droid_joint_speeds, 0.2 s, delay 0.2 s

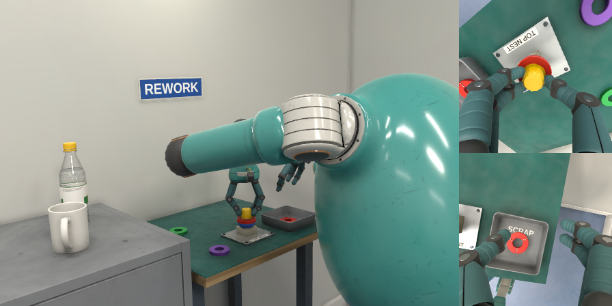R joints 54 56 -34 126 -127 97 -41, 472 -201 923, 43 3 -90, 23 -97 8, 69, tips 0 -44 145, 12 42 147, -12 42 146. L joints 84 29 -63 90 -105 95 132, 460 -1 879, 0 -1 -100, 54 84 -1, 22, tips 0 19 146, 12 -22 147, -12 -19 147. Torso joints 464. Base. Camera -424 854 1264, 73 -66 -17, -67 -74 -3

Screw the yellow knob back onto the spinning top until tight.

[0.00, 0.00, 0.00, 0.00, 0.00, 0.00, 0.00, 0.45, 0.000, 0.000, 0.000, 0.000, 0.000, 0.000, 0.000, 0.000, 0.000, 0.10, 0.02, -0.13, -0.05, 0.13, -0.11, -2.05, 0.96, 0.000, 0.000, 0.000, 0.000, 0.000, 0.000, 0.000, 0.000, 0.000, 0.000, 0.000, 0.000, 0.00]
